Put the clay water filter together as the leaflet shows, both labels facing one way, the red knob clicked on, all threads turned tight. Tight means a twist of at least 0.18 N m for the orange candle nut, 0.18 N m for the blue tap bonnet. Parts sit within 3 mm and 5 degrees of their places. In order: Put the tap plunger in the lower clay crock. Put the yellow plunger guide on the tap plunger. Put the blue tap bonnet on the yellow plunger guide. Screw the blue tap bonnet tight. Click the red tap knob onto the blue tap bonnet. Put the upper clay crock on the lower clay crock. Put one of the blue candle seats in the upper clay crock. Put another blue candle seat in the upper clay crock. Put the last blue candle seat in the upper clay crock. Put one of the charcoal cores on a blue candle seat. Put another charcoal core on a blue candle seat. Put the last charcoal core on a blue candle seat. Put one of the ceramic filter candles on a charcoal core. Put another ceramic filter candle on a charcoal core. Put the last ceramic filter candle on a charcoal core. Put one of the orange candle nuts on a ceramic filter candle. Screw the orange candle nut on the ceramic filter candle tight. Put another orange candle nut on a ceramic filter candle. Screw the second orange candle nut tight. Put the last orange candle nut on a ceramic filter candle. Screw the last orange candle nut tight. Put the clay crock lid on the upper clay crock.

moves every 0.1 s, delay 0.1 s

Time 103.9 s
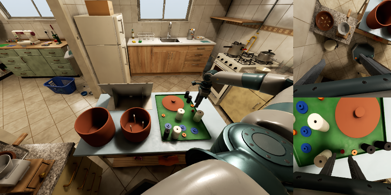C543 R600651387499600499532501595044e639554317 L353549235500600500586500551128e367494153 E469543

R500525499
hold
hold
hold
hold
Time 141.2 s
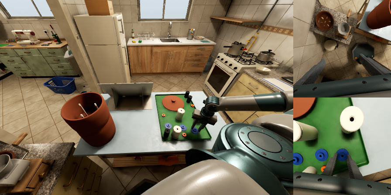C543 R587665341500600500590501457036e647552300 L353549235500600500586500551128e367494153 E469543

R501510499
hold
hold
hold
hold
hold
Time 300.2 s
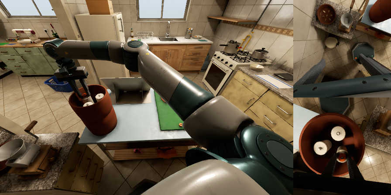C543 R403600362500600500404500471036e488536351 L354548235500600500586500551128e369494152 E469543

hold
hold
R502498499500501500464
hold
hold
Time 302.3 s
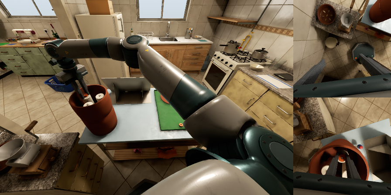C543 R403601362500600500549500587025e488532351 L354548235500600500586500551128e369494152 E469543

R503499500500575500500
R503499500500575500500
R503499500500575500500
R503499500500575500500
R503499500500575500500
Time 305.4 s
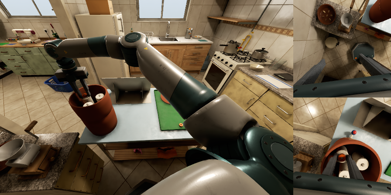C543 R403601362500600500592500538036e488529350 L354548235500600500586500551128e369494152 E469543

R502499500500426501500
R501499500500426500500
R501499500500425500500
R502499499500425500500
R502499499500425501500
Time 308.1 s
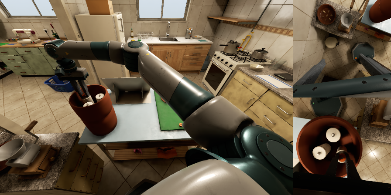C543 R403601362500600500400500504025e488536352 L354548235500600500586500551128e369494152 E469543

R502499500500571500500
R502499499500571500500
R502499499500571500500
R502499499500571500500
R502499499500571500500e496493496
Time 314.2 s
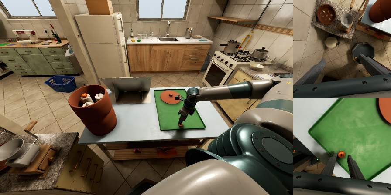C543 R563659353500600499574501567040e635556323 L353548235500600500586500551128e368494153 E469543

hold
hold
hold
R499499499
R498499499
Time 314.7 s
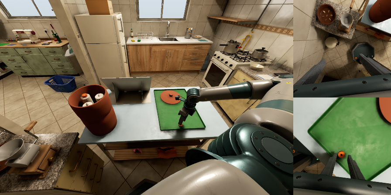C543 R564659353500600499574501567040e635556323 L353548235500600500586500551128e368494153 E469543

hold
hold
hold
R501508497
R502516496501500500500
R502521496
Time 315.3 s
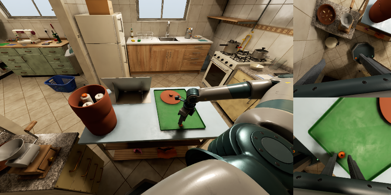C543 R563660352500600499574501567040e635556324 L353548235500600500586500551128e368494153 E469543

R501519498
R501516498
R501512498
R501508499
R500503500
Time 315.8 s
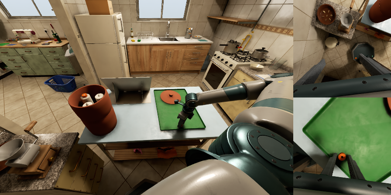C543 R564668351500600500574500567040e633557327 L353548235500600500586500551128e368494152 E469543

hold
hold
R500499499500500500460
hold
hold
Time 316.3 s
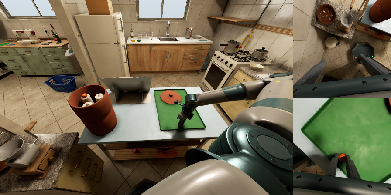C543 R563669352500600500574500567027e632557327 L353548235500600500586500551128e368494152 E469543

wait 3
R501498499
R500490499500497500500
R496480500500494500500
R486466501500487500500
R473456501500480500500
R457451503500472500500
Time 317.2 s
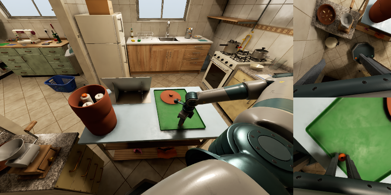C543 R562664352500600500570500572027e633557326 L353548235500600500586500551128e368494152 E469543

R445452504500465499500
R439455505500462499500
R439458505500460500500
R443461503499460500500
R447463503499460500500
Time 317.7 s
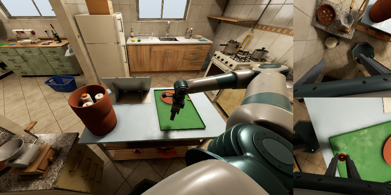C543 R541644354500600500529499596027e621553340 L353548235500600500586500551128e368494152 E469543

R449465503500460500500
R451466504500460500500e453479532
R452467503500460501500
R453467504500460501500
R454468503500460501500
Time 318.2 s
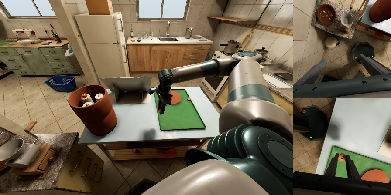C543 R520630356501600500471500596027e602546354 L353548235500600500586500551128e368494152 E469543

R454469503500460500500
R455469503500460500500
R455469503500460500500e454480516
R456469503500460500500e455479513
R456469503500460500500
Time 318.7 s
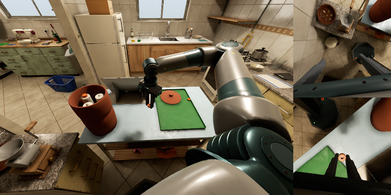C543 R500617357500600500424500565027e584538363 L353548235500600500586500551128e368494152 E469543

R456469503500460500500
R455469503500460501500
R454468504500460501500
R454468504500460501500e454484504
R453468504500460500500
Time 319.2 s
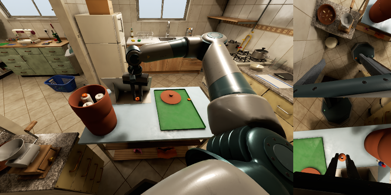C543 R482604359500600500401500512027e566531367 L353548235500600500586500551128e368494152 E469543

R452467503501460500500
R450468503500459501500
R447469503501459501500
R442471503500460501500
R437474503501460501500e434492492
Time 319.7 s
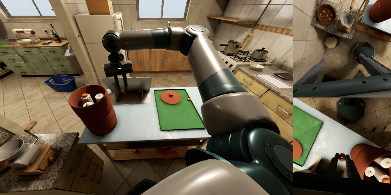C543 R461591361500600499411500455027e546525367 L353548235500600500586500551128e369494152 E469543

R430478503501460500500e429495488
R427486502501461501500e424498484
R434506501501465501500
R447526501501471501500
R468537501501481501500
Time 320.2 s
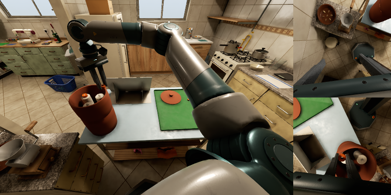C543 R432584362501600499448500414027e517524362 L353548235500600500586500551128e369494152 E469543

R486535501
R498523501
hold
R502503499
hold
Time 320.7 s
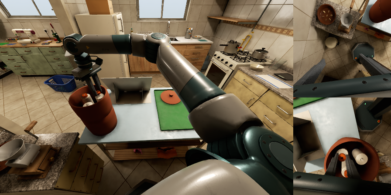C543 R424596363500600500463500407027e509531361 L354548235500600500586500551128e369494152 E469543

R501500499
hold
hold
hold
R504499500
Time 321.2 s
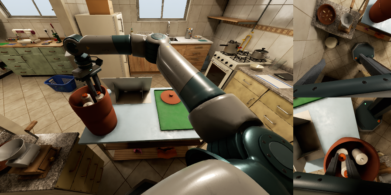C543 R424596363500600500463500407027e509532362 L354548235500600500586500551128e369494152 E469543

R504499500
R503499500500499500500
hold
R502499500
hold
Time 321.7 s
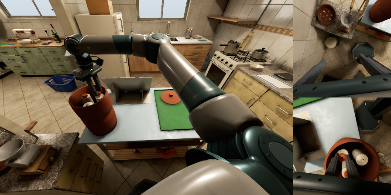C543 R424596363500600500464500407027e510532362 L354548235500600500586500551128e369494152 E469543

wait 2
R502500499
R502502499
R502504499
R502505499
R501506500
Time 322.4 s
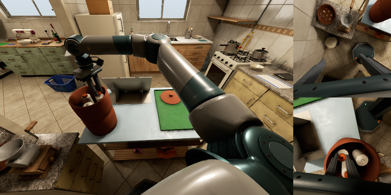C543 R425597363500600500464500407027e510532362 L354548235500600500586500551128e369494152 E469543

R501507500
R502507500
hold
hold
R502501500500524500500
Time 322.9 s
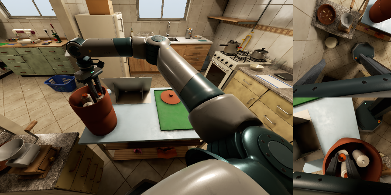C543 R424600363500600500464500407027e510534362 L354548235500600500586500551128e369494152 E469543

R502501500500547500500
R502501500500566500500e498493498
R502501500500572500500
R502501500500574500500
R502501500500574500500
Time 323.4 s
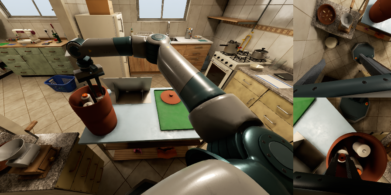C543 R424600363500600500417500444027e510532362 L354548235500600500586500551128e369494152 E469543

R502501500500574499500
R502501500500574499500e497490496
R502501500500574499500
R502501500500574500500
R502501500500574500500
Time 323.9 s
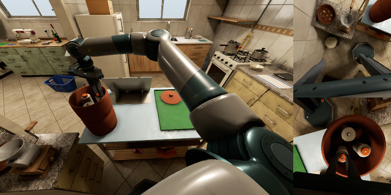C543 R424600363500600500411500545027e510528361 L353548235500600500586500551128e369494152 E469543

R502501500500574500500
R502501500500574499500e496489495
R502501500500574499500
R502501500500574500500
R502501500500574500500
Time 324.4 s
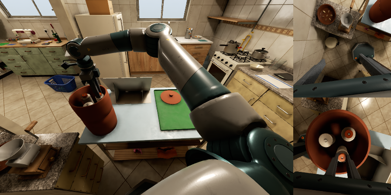C543 R424600363500600500494500600027e509523360 L353548235500600500586500551128e369494152 E469543

R502501500500574500500e495487494
R502501500500574500500
R502501500500574500500
R502501500500574500500
R502501500500574500500e493485491
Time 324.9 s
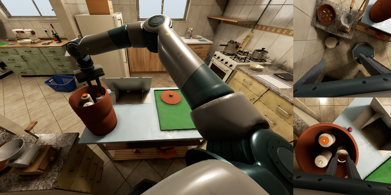C543 R424600363500600500584500554027e509518358 L353548235500600500586500551128e369494152 E469543

R502501500500574500500
R502501500500574500500
R502501500500573500500
R502501500500573500500
R502501500500570500500
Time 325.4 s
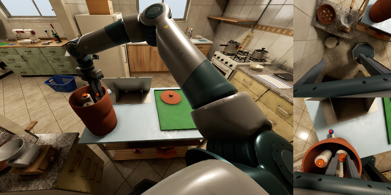C543 R424600363500600500588500453027e507510354 L353548235500600500586500551128e369494152 E469543

R502501500500551500500
hold
R502501500500510500500
hold
hold
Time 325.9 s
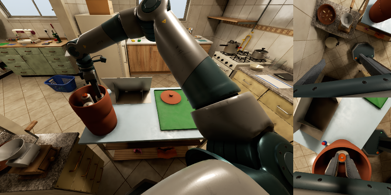C543 R424600363500600500542500409027e505506351 L354548235500600500586500551128e369494152 E469543

hold
R502499500
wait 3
R502499500500500500510
R502499500500500500509
hold
R501499499
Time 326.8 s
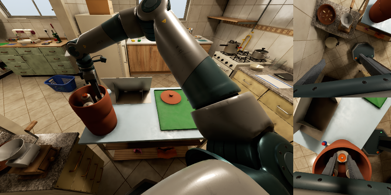C543 R424600363500600500542500409036e505506351 L354548235500600500586500551128e369494152 E469543

R501499499500491500500
R501500499500470500500
R502501500500448500500
R502501500500434500500
R502500500500429500500
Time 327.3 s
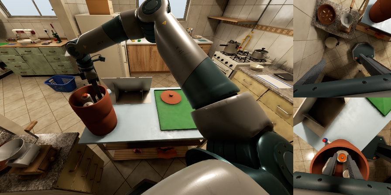C543 R424600363500600500564500423036e506508352 L354548235500600500586500551128e369494152 E469543

R502499500500428500500
R502499499500428500500
R502499499500428501500
R502499499500428501500e502515507
R502500500500428500500
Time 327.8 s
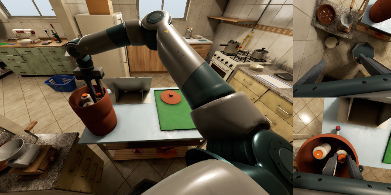C543 R424600363500600500599500515036e508516356 L354548235500600500586500551128e369494152 E469543

R502499500500428500500
R501499499500428500500
R502499499500427500500
R502499500500427500500
R502500500500427500500e499512503
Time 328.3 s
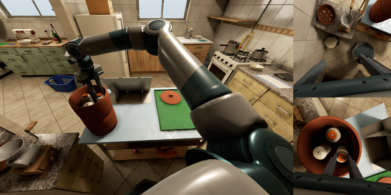C543 R424600363500600500537500593036e509522359 L354548235500600500586500551128e369494152 E469543

R502499500499428500500
R502499499499428500500
R501499499499428500500
R501499500500428501500
R501499500500428501500
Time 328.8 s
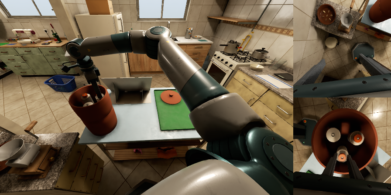C543 R425600363501600500438501579036e510527361 L354548235500600500586500551128e369494152 E469543

R502499500500428500500
R502499499500427500500e498509501
R502499499500427500500
R502499499500427500500
R502499499500436500500
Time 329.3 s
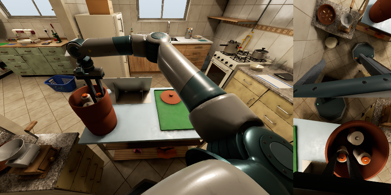C543 R424600363500600500401500486036e510531362 L354548235500600500586500551128e369494152 E469543

R501499500500458500500
R502500500500479500500
hold
R502499499
hold
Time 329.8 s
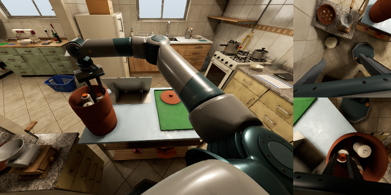C543 R424600363500600500425500434036e510533362 L354548235500600500586500551128e369494152 E469543

hold
hold
R501499499
hold
hold
R501499499
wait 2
R502499499500500500464
hold
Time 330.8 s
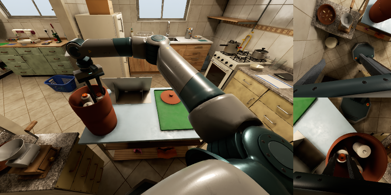C543 R424600363500600500425500434034e510533362 L354548235500600500586500551128e369494152 E469543

hold
hold
R502499499500509500500
R502499499500530500500
R502499499500552500500e498494498
R502499499500566500500
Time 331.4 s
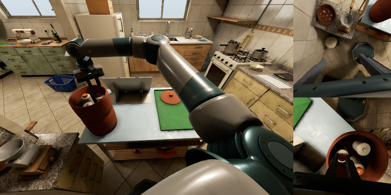C543 R424600363500600500414500448025e510533362 L354548235500600500586500551128e369494152 E469543

R502499499500571500500
R502499499500572500500
R502499499500572500500e497491497
R501499499500572500500
R501499499501572500500
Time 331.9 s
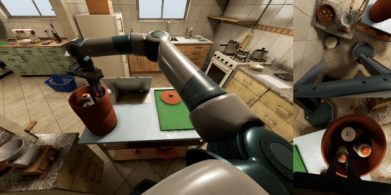C543 R424600363500600499411501545025e510530361 L354548235500600500586500551128e369494152 E469543

R501499499501573500500
R501499499501573500500e497487495
R501499499501573500500
R501499499501572500500
R501499499501572500500
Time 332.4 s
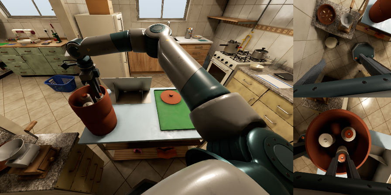C543 R424600363500600499494501600025e509524360 L353548235500600500586500551128e369494152 E469543

R501499499501572500500
R501499499500573500500
R501499499500573499500e493485492
R501499500500573499500
R501499500500572499500
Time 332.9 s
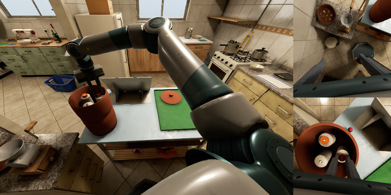C543 R424600363500600500583500555025e509519358 L353548235500600500586500551128e369494152 E469543

R501499500500572499500
R502499500500572499500
R502499500500573499500
R502499499500573499500
R502499499500573499500
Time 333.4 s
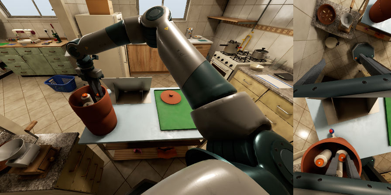C543 R424600363500600500590500456025e507513355 L353548235500600500586500551128e369494152 E469543

R502499499500564500500e490484488
R502499499500542500500
hold
hold
R502499499500502500500
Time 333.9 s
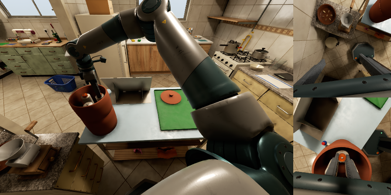C543 R424600363500600500542500409025e505507351 L354548235500600500586500551128e369494152 E469543

hold
hold
R502499499500500500511
hold
R502499500500498500500
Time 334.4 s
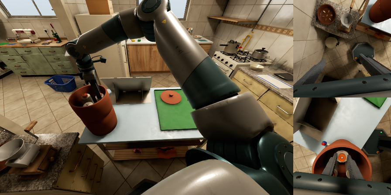C543 R424600362500600500541500409036e505506351 L354548235500600500586500551128e369494152 E469543

R501499500500480500500
R501499500500457500500
R501499500500438500500
R502500500500429500500
R502499500500427500500
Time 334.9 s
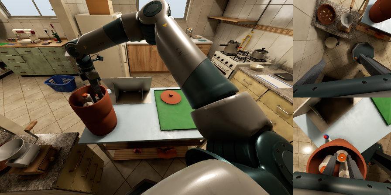C543 R424600363500600500579500438036e506509353 L354548235500600500586500551128e369494152 E469543

R502499500500426501500
R502499500500426501500
R502499499500425500500e502516507
R502500499500425500500
R502499500500425500500
